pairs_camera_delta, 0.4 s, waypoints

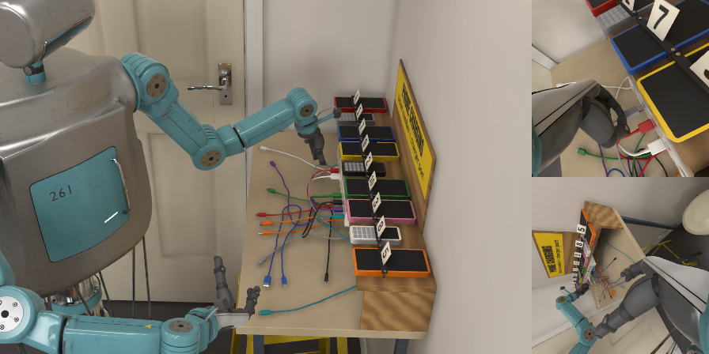R -58 199 1260, 8 -72 69, 58 60 55, 96, tips 15 -12 123, 21 106 124, 4 106 125. L 163 -30 1816, 29 94 15, 2 16 -99, 0, tips 17 -38 107, 19 -52 109, 6 -45 62. Base. Camera 1072, 0 -83 -56

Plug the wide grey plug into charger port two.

R: position x=+0 y=+0 z=+0 thumb thumb_x=+0 thumb_y=+0 thumb_z=+0 | L: position x=+7 y=+0 z=+0 thumb thumb_x=+1 thumb_y=-11 thumb_z=-6 index index_x=+2 index_y=+11 index_z=-8 middle middle_x=+0 middle_y=+0 middle_z=+0 | base forward=+0 left=+0 turn_left=+0.0
